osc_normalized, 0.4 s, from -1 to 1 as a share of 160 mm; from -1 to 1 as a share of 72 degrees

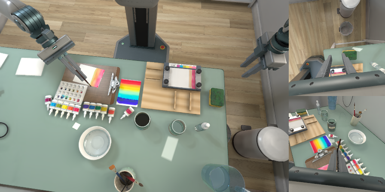R 613 -163 181, 42 52 -75, 78 -63 0, 5. L 496 543 178, 0 0 -100, 100 4 0, 40. Base. Camera 863 145 770, -31 -5 -95, -12 99 -1

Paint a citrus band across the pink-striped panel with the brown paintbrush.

[0.044, -0.365, -0.184, 0.000, -0.002, -0.040, 1.00, 0.000, -0.002, 0.001, 0.000, 0.000, 0.000, 0.37, 0.000, 0.000, 0.000]
